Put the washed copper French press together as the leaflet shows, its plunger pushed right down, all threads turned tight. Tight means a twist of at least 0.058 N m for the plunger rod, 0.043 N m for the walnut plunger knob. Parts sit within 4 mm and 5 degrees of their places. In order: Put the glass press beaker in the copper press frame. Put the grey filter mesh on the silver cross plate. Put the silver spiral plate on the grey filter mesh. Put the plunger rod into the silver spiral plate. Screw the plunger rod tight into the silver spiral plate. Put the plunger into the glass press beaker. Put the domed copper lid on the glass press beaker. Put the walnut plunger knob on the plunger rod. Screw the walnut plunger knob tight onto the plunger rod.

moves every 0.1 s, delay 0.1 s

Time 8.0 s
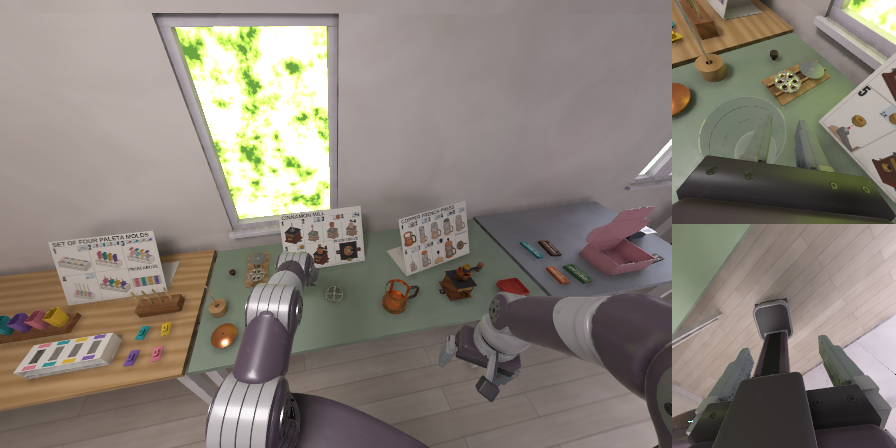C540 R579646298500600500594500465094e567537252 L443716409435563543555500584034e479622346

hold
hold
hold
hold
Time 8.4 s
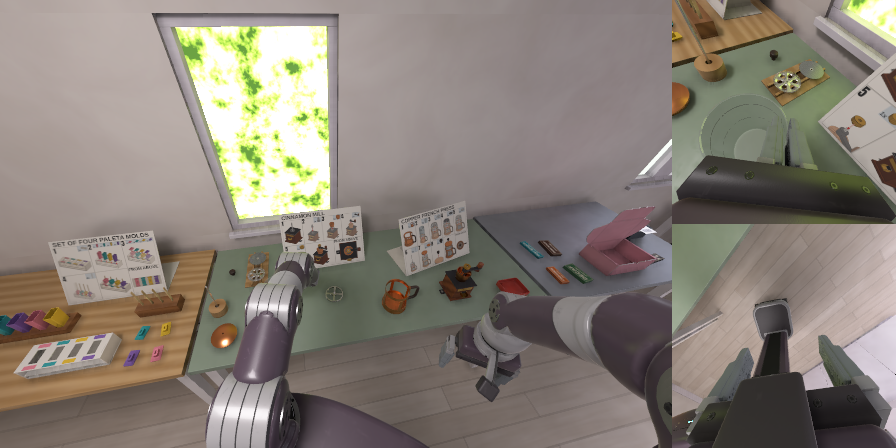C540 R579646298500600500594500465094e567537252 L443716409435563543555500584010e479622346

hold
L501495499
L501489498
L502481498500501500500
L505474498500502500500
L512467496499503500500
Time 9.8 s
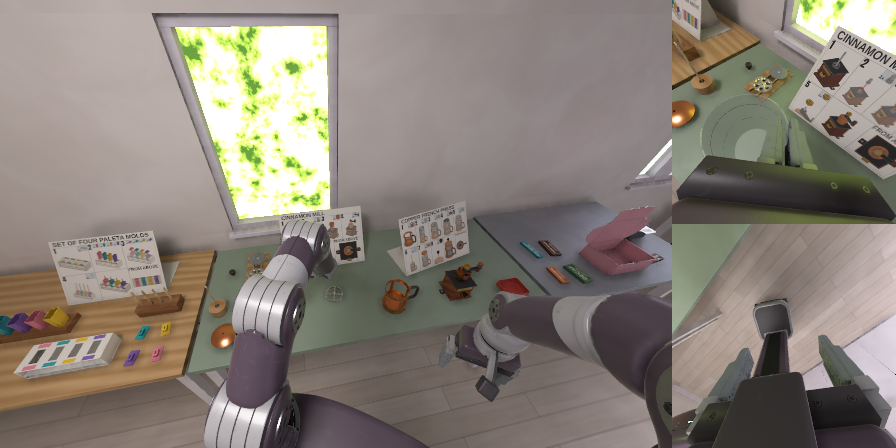C540 R579646298500600500594500465094e566538252 L470681402449563559575500566010e492582334

L546473487500513500500
L548481486500514500500
L551487486500515500500
L554493485500516500500
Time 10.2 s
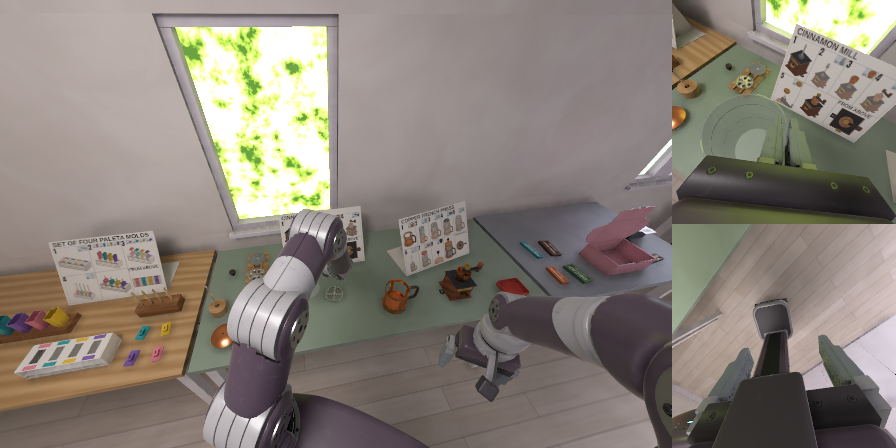C540 R579646298500600500594500465094e566538252 L489671398462563568587500550010e500574326

L555497484500516500500
L555498483500516500500
L556499483499517500500
L556500482499517500500
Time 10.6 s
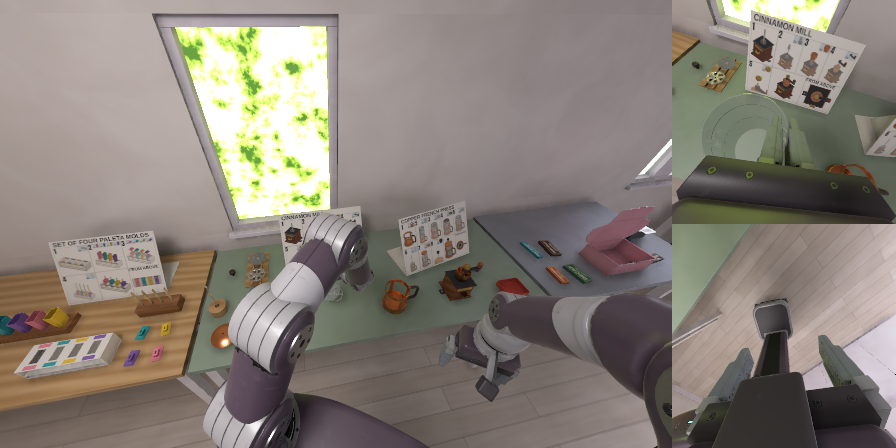C540 R579646298500600500594500465094e566538252 L512670392478563575596500529010e508573320

L556501483500517500500
L555503483500516500500
L555506482500516500500
L555509482500516500500
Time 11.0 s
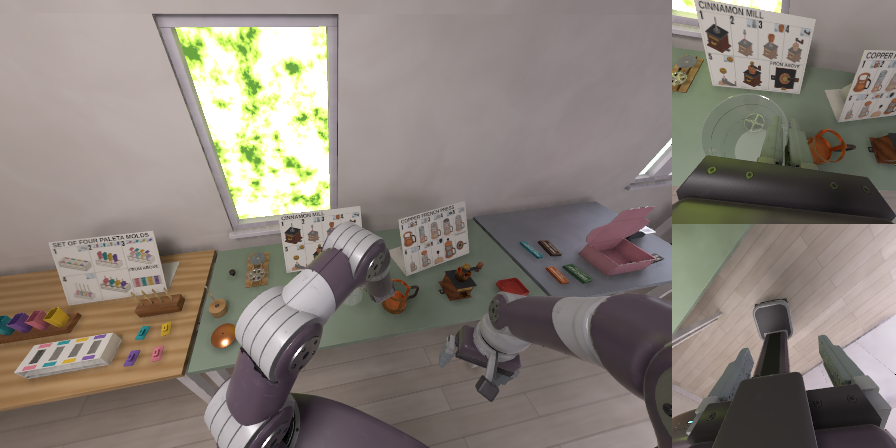C540 R579646298500600500594500465094e566538252 L535672385495563577600500506010e517575315

L555512482500517500500
L553513482500516499500
L551513482500516499500
L545511484500514500500
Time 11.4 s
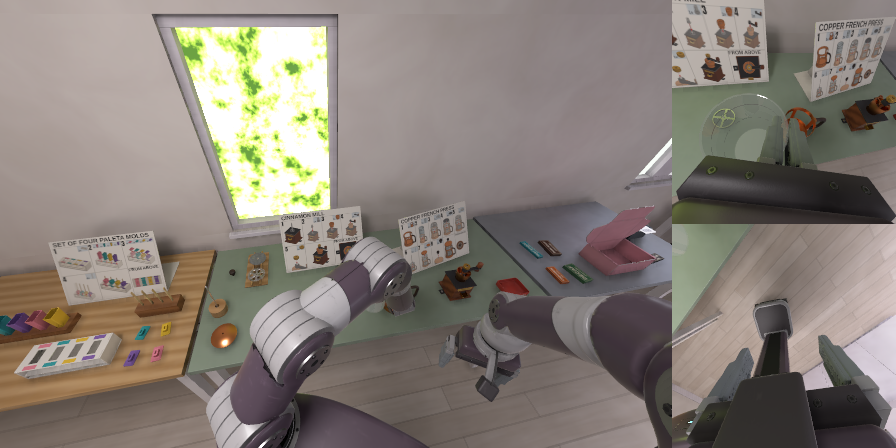C540 R579646298500600500594500465094e566538252 L558677378513563577599500484010e525582311

L537509487500512500500
L527506491500509500500
L517504493500505500500
L508501496500503500500
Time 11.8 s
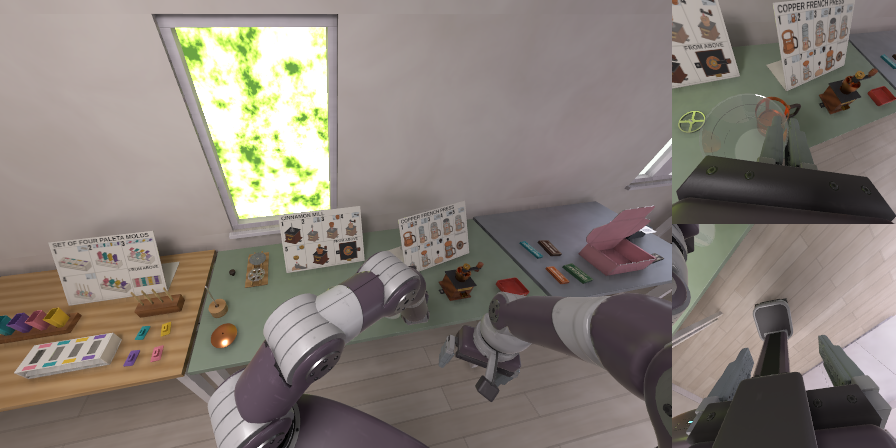C540 R579646298500600500594500465094e566538252 L571681374523563574595500470010e528586310

hold
hold
L498498499
L499498500
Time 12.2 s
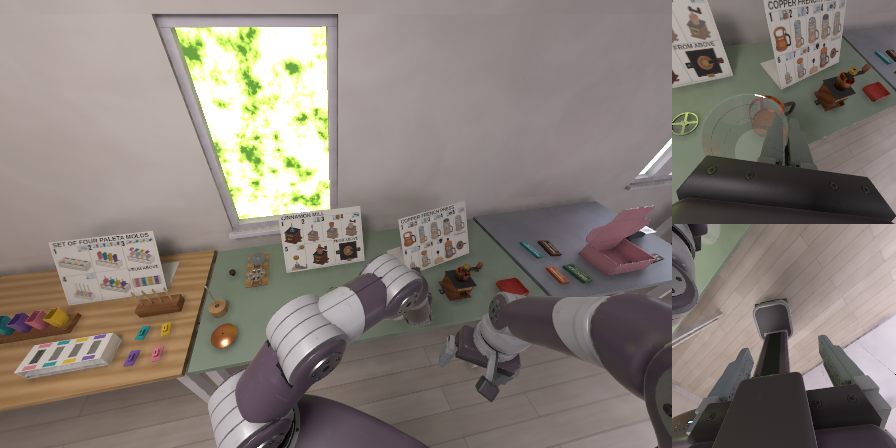C540 R579646298500600500594500465094e566538252 L574682374525563573595500468010e529586310

L501499504
L503499509
L506499518
L509500527
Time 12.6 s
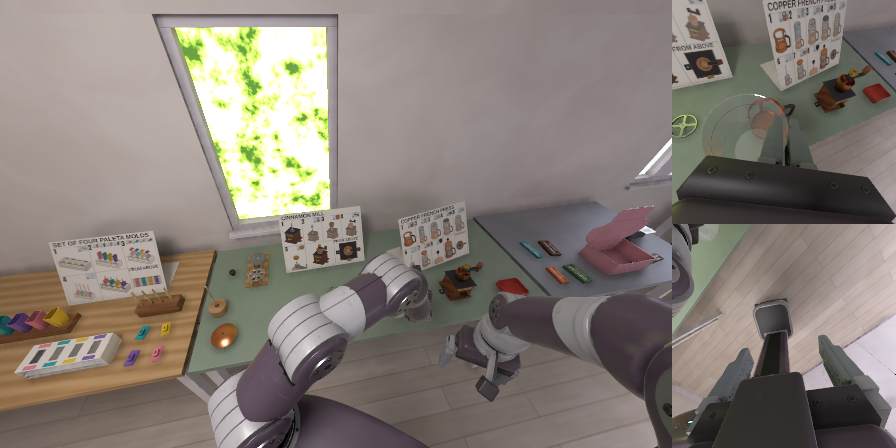C540 R579646298500600500594500465094e566538252 L575682378525563573595500468010e529588312

L512499533500500500500
L513499535
L513500534
L511502530500500500500
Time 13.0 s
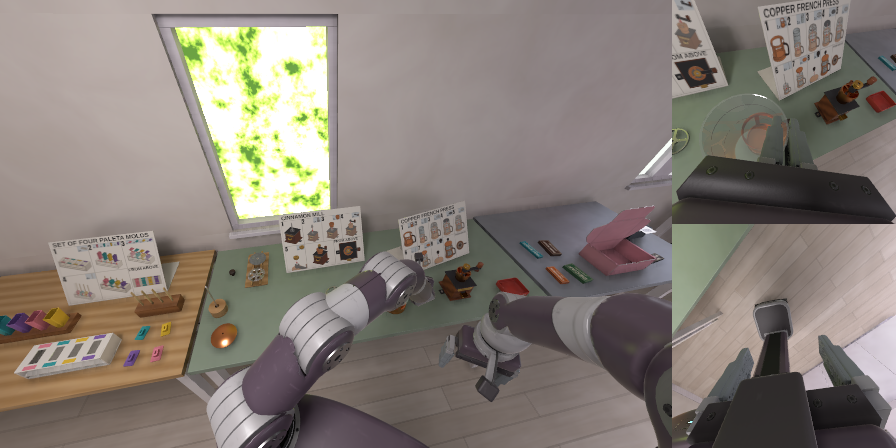C540 R579646298500600500594500465094e566538252 L580683391524564573595500468010e530593317

L508503522
L505503516
L502502510
L501501504
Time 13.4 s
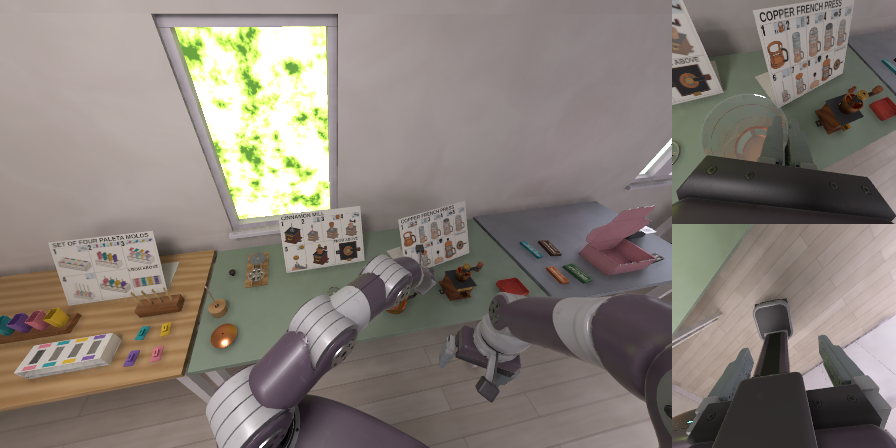C540 R579646298500600500594500465094e566538252 L583685400524564573595500468010e531601322

L500500501
hold
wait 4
L498498499
L497498499
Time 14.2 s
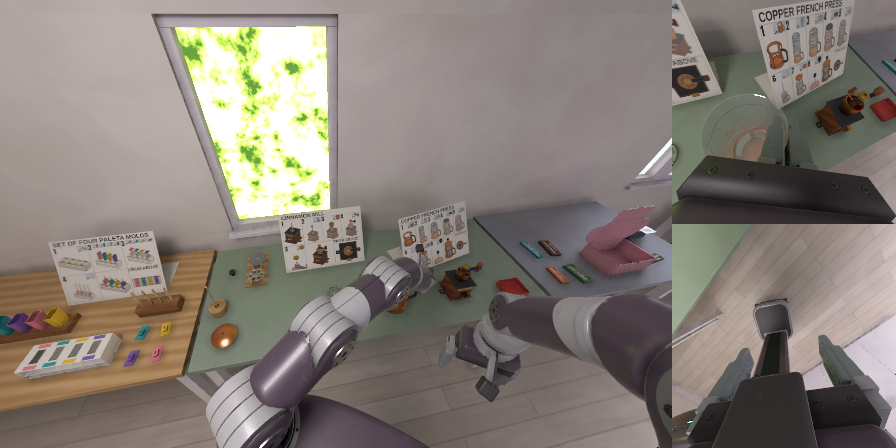C540 R579646298500600500594500465094e566538252 L584685401524564573595500468010e531603323

hold
L498499499
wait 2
L498499500
L496499501
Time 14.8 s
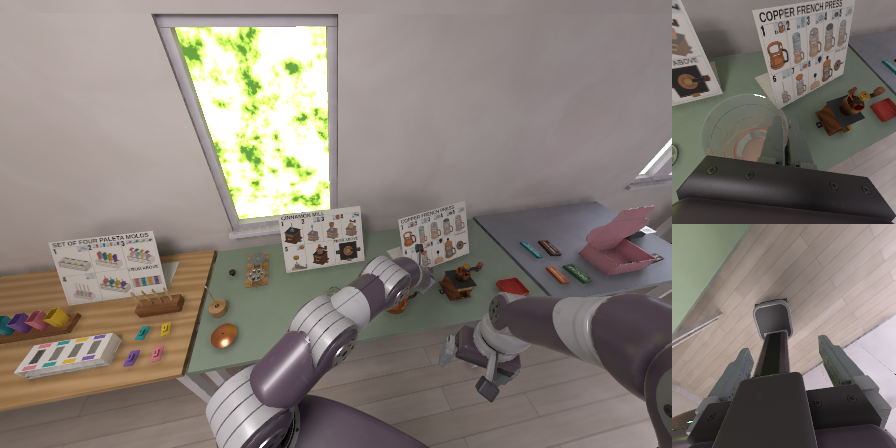C540 R579646298500600500594500465094e566538252 L584685401524564573595500468010e530603323

L496500501
L497501501
L497502500
L498502499
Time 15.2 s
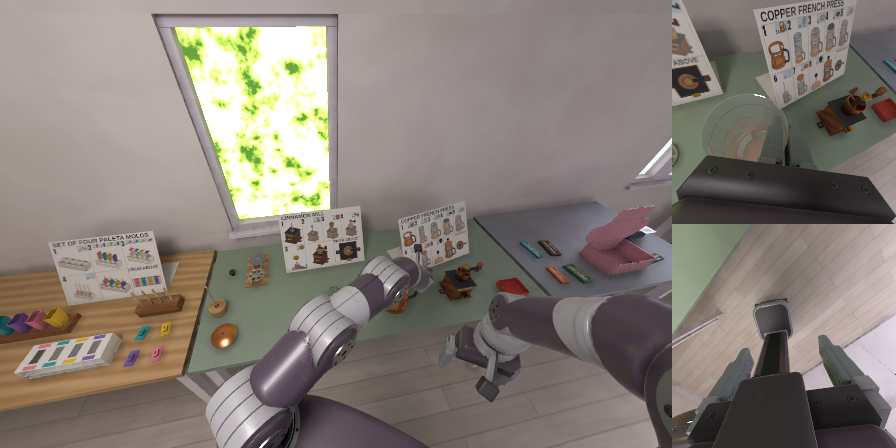C540 R579646298500600500594500465094e566538252 L583686402524564573595500468010e530604324

L499503499
L499503499
L498503499
L498504498
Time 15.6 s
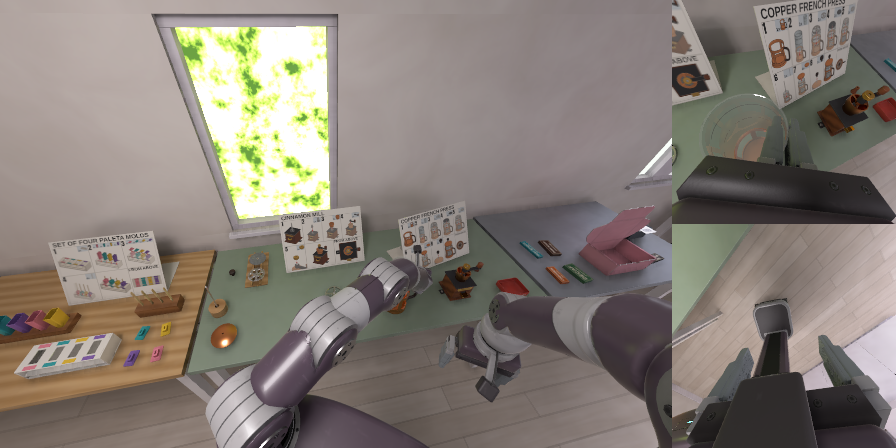C540 R579646298500600500594500465094e566538252 L583688402524564573595500468010e530605324

L498504498
L498503499
L498498499
hold
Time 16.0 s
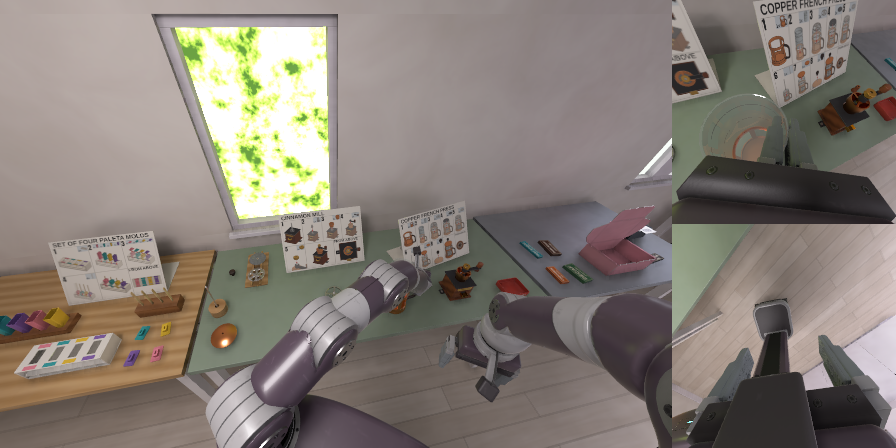C540 R579646298500600500594500465094e566538252 L583690402525564573595500468010e530607324

hold
hold
hold
hold
hold
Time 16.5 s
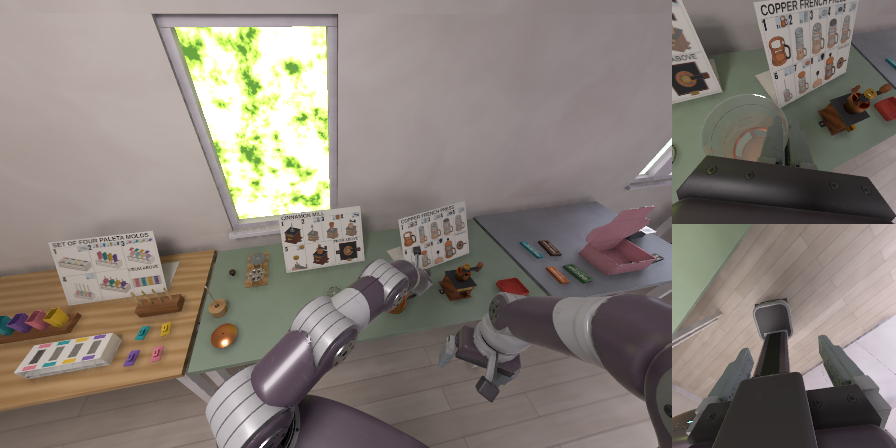C540 R579646298500600500594500465094e566538252 L583689402524564573595500468010e530606324

L498500499
L498501500
hold
L499500499
hold
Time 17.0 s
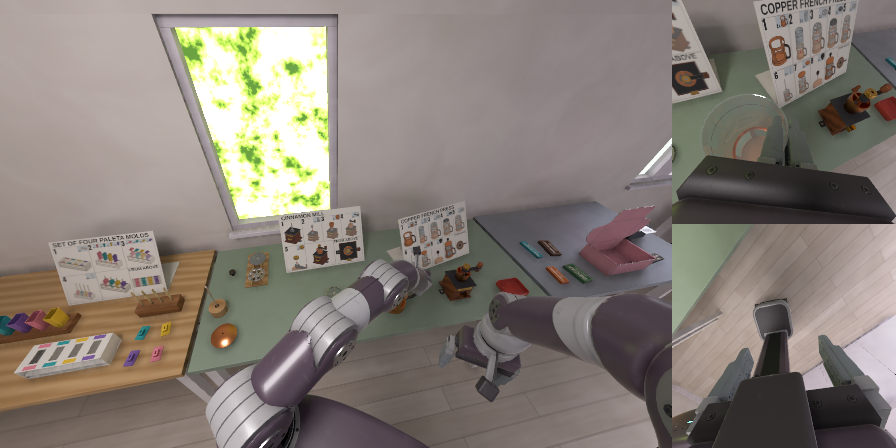C540 R579646298500600500594500465094e566538252 L583689402524564573595500468010e530607324

L498500500
hold
hold
L499501499
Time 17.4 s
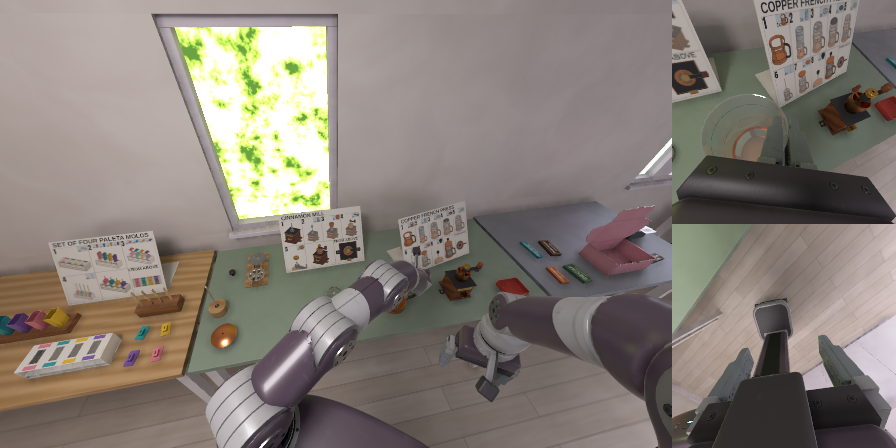C540 R579646298500600500594500465094e566538252 L583690402524564573595500468010e530607324

L499505499
L499511499
L498518499
L499523499
